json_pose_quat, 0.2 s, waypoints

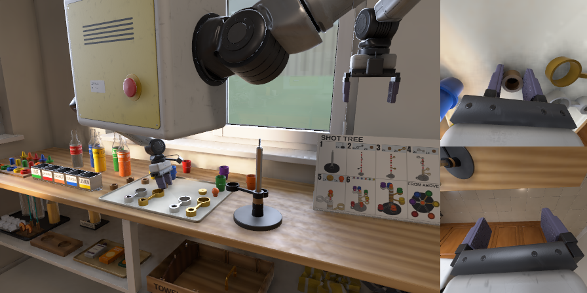R 398 -364 1238, 0 0 -100, 34 -94 0, 94. L 426 426 822, 5 -26 -97, -98 -19 0, 35. Base. Camera -432 -508 1294, 78 58 -23, 59 -81 0
{"right": {"position": [0.398, -0.364, 1.238], "rotation": [0.001, 0.985, 0.173, 0.000], "gripper": 0.094}, "left": {"position": [0.426, 0.426, 0.822], "rotation": [0.086, 0.766, -0.630, 0.101], "gripper": 0.035}, "base": [0.000, 0.000, 0.000]}

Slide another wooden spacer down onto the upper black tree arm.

{"left": {"position": [0.425, 0.425, 0.832], "rotation": [0.086, 0.766, -0.629, 0.100], "gripper": 0.033}}
